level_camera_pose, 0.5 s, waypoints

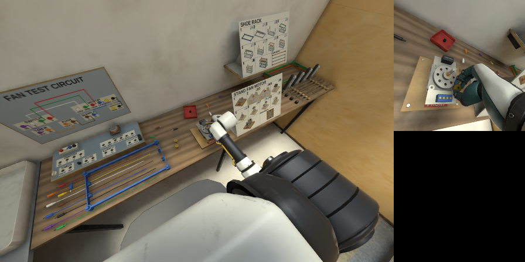R 110 660 482, -1 100 -1, -11 1 99, 10, tips 16 36 123, 24 61 124, 4 60 123, -10 40 63, -21 39 56. Base. Head -29 55. Camera 1553, 0 82 57, 100 0 0
R527665371499600499489501599010t500500500i500500500m500500500r500500500l500500500 B500500500 E500500

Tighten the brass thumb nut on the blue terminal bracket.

R527665371499600500588501548000t500513496i498493498m502496499r499501495l500500496
